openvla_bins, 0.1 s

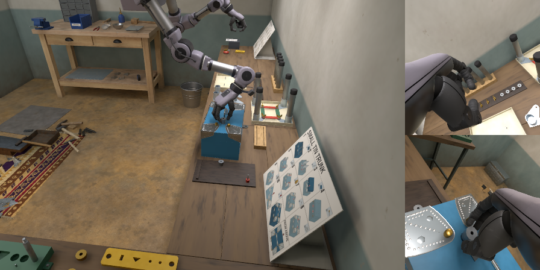R 99 -77 1302, -1 84 55, -95 17 -27, 27, tips 14 24 124, 22 66 125, 5 67 125, -12 43 56, -28 40 51. L 225 -654 1765, 5 84 54, -100 1 7, 7, tips 15 -31 108, 22 -62 109, 5 -43 74, -11 -40 66, -27 -38 59. Base. Camera 1623, 0 -84 -55

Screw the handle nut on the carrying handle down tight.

128 128 128 128 128 128 75 128 128 128 128 128 128 128 128 128 128 128 129 128 128 129 128 128 128 128 128 128 20 128 128 128 128 128 128 128 128 128 128 128 128 128 128 128 128 128 128
